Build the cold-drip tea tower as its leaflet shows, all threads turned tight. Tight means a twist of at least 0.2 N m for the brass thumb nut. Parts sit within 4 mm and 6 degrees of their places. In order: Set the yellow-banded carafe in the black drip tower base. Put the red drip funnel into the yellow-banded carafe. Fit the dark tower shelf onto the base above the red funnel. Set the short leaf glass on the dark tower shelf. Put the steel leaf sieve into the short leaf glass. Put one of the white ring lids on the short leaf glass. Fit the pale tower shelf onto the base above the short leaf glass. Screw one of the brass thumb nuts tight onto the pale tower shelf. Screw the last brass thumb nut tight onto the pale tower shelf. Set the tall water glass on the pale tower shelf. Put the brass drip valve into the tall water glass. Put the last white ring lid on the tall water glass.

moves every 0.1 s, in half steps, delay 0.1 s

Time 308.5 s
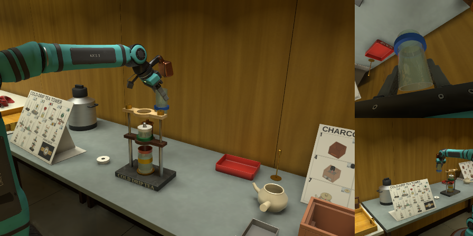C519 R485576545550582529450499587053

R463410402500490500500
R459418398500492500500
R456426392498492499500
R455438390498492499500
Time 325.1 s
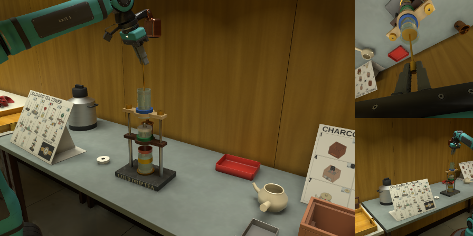C519 R470537507533591524441500581012

R497582498
R498570499
R498552499
R500536497
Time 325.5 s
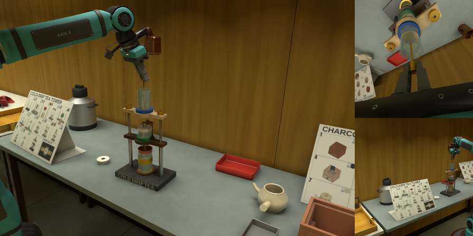C519 R470552507533591524441500581012

R500518497
hold
hold
hold
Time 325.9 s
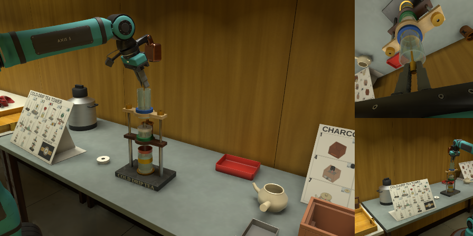C519 R470557507533591524441500581012

R498498499500500500517
hold
hold
hold
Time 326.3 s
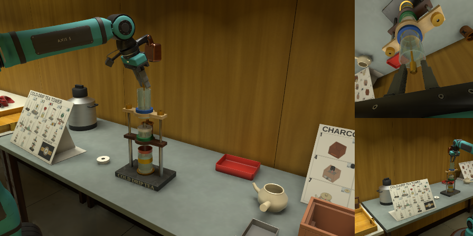C519 R470557507533591524441500581029

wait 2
R474476481
R449460468
R416466466501498498500
R398496481502494497500
R392538506502488497500
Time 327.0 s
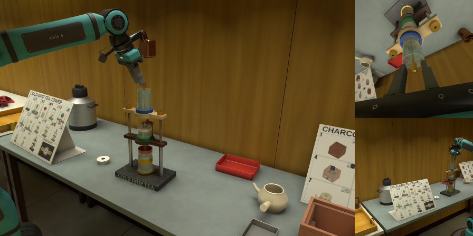C519 R463553503533591524441500581029

R396568523502484497540
R405590535502480497540
R413602540503476500540
R420610544503470500500
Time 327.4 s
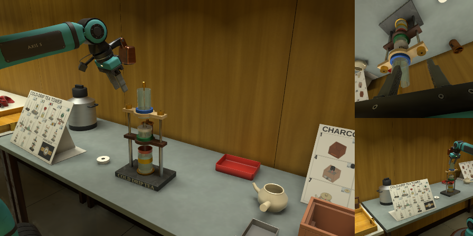C519 R445562506533590528435501576063

R427616547501466501500
R430618546501466501500
R436620546501468501500
R438622545501472502500
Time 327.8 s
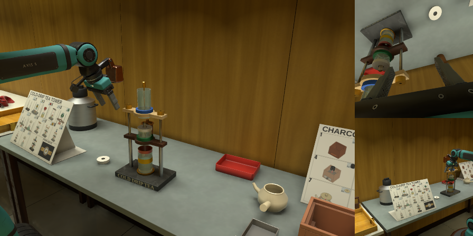C519 R432582514528590534422500563081

R441622545501476502500
R444624545500478500500
R446624545500482500500
R452626544500484500500
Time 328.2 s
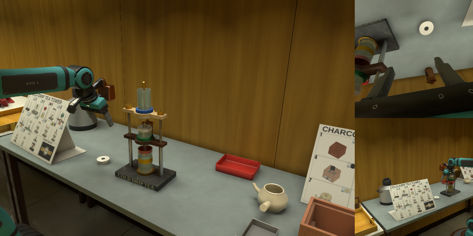C519 R422603522522590538413500550081

R458626544501486502500
R468626543501488502500
R477620540501492502500
R489602534
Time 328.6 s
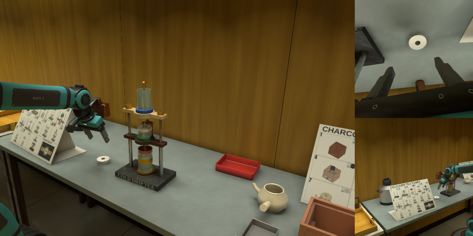C519 R414625529519590539409501542081

R497578523
R501546513
R500520504
hold
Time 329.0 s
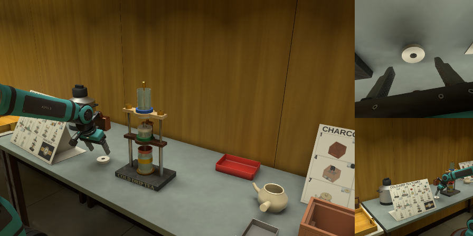C519 R413640534518590540409500541081

hold
R503518507
R509536516500498500500
R512550521
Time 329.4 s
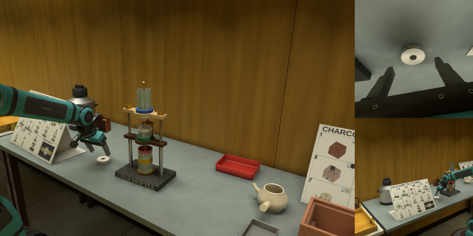C519 R413642535518590540409500541081

R512548521
R506538515
R505526511
hold
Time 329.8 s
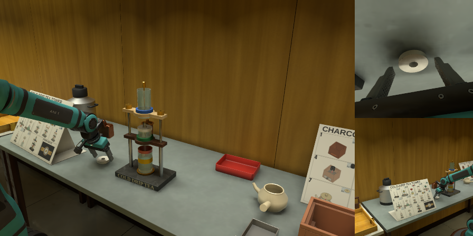C519 R415650539517590540408500540081

R501504502
hold
R499498498502500499460
R499498498502500499460
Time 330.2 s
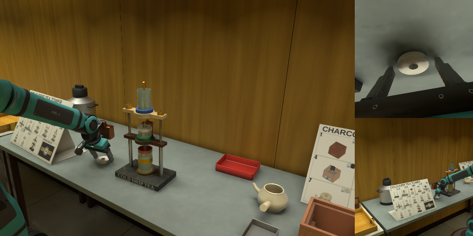C519 R415651539518590540408500540081

R499498498500500500460
R499498498500500500460
R500498500500500500490
R499498498500500500490
R499498498500500500490
hold
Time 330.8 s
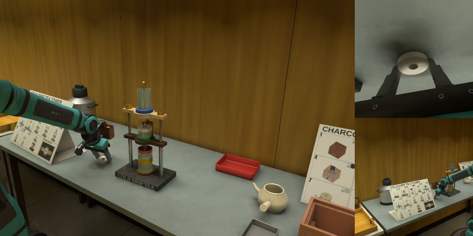C519 R415651539518590540408500540056

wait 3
R496464491
R493426484
R495390474500502500500
R500372470500506500500
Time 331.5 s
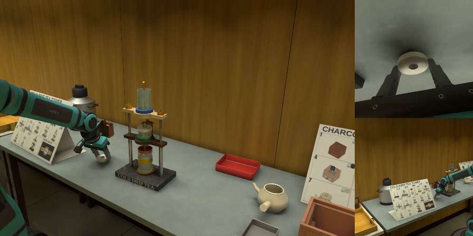C519 R415647538518590540408500540056

R511366465500510500500
R521366458500514500500
R529368453500518500500
R534368452500520500500
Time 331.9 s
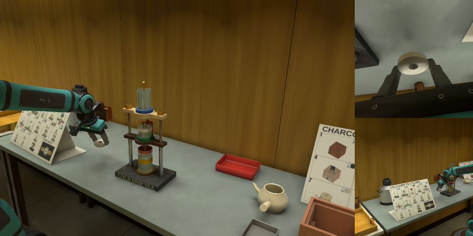C519 R416625532519590540410500544056

R538368453500522500500
R540370454499522498500
R543372452499522498500
R547374452499520498500
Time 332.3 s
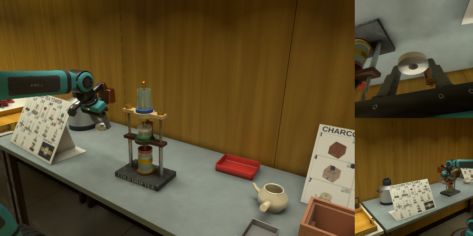C519 R422602524524590537416499555056

R554376452499518498500
R560378453499516498500
R567380452499514498500
R571384454500514500500
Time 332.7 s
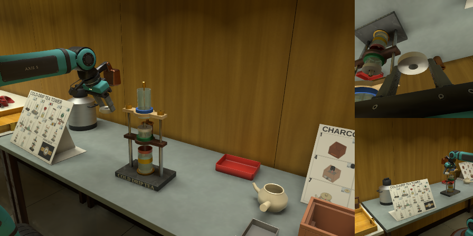C519 R431581516528590534423500564056

R577388455500516500500
R580390455500518500500
R586392455499522499500
R592398459499524499500
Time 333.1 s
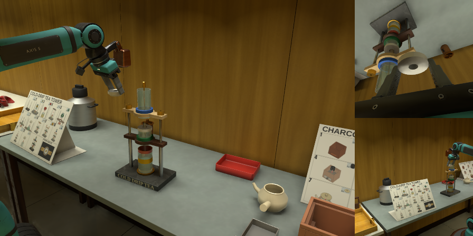C519 R443561508530590532429499570056

R603418476499522499500
R607444493498520499500
R596478512498514499500
R574500519
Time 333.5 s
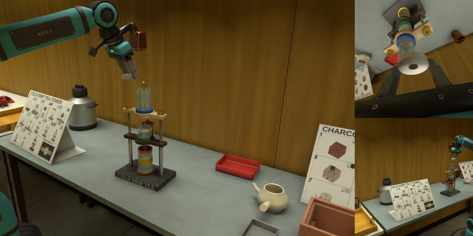C519 R460546504534590527439499579056

R542508517
hold
hold
hold
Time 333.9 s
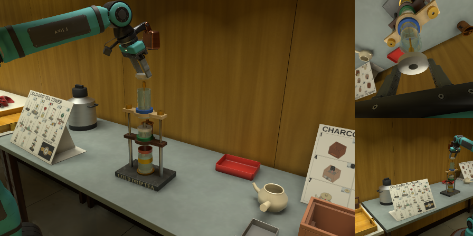C519 R470546506536590526441500581056

R498500499
R500504497
R500508497
R500510497
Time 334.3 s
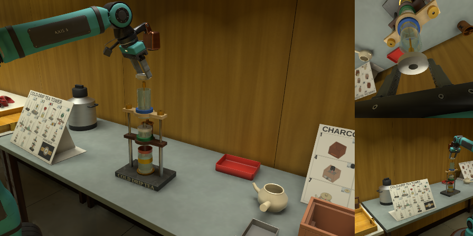C519 R470547506536590526441500581056

R498510499
R498510499
R498512499
R498512499
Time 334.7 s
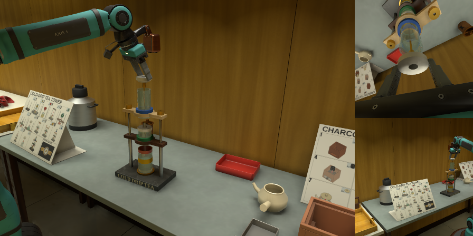C519 R470549507536590526441500581056

R497512498
R497512498
R498512496
R500512497
